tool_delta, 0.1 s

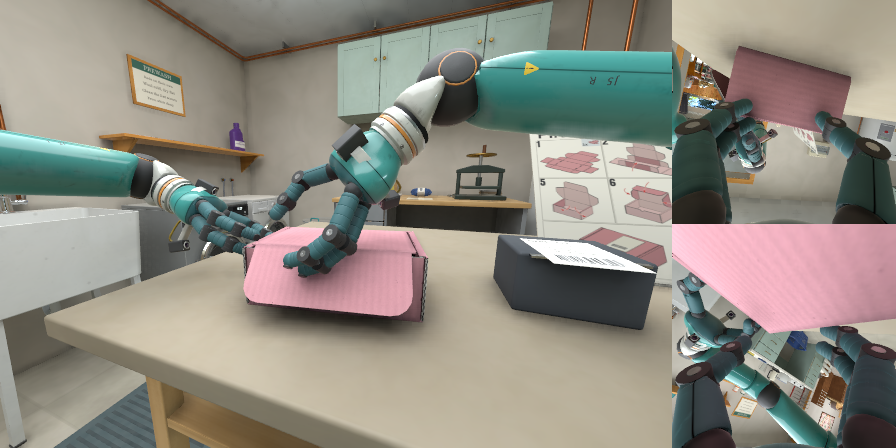R -54 62 284, -75 66 2, 43 50 -76, 74, tips 0 -45 145, 12 47 147, -12 44 146. L -118 90 367, 89 41 -22, 15 19 97, 68, tips 0 44 146, 12 -42 147, -12 -40 147. Base. Head -4 10. Camera 160, 0 18 98, 100 0 0

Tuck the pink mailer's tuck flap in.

R504492496501501498499t500500500i500498500m500500500 L513501505499503502502t500499500i500500500m500495501 B500500500
